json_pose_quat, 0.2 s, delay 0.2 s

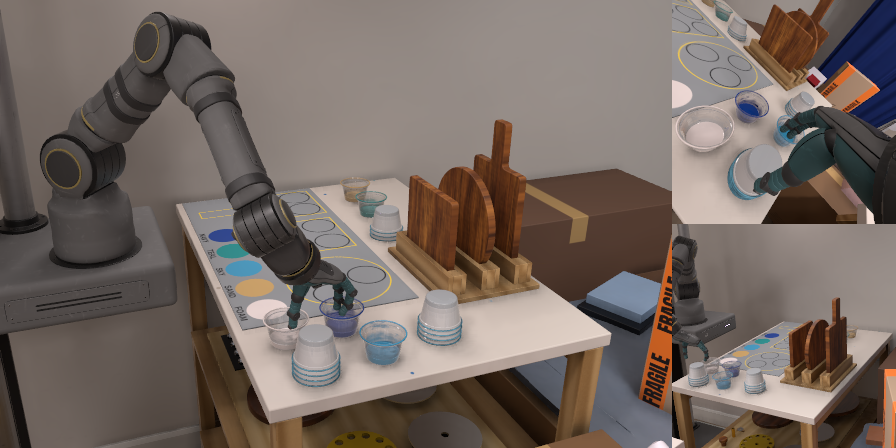R 348 -305 103, -4 19 -98, 98 22 0, 68, tips 13 -1 105, 20 79 106, 5 80 105. Base. Camera 53 -1148 616, 33 86 -38, 93 -36 0
{"arm": {"position": [0.348, -0.305, 0.103], "rotation": [0.078, -0.622, -0.776, -0.063], "gripper": 0.068, "thumb": [0.013, -0.001, 0.105], "index": [0.020, 0.079, 0.106], "middle": [0.005, 0.080, 0.105]}, "base": [0.000, 0.000, 0.000]}

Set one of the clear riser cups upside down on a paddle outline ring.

{"arm": {"position": [0.346, -0.307, 0.094], "rotation": [0.077, -0.622, -0.777, -0.063], "thumb": [0.013, -0.002, 0.105], "index": [0.020, 0.080, 0.106]}}
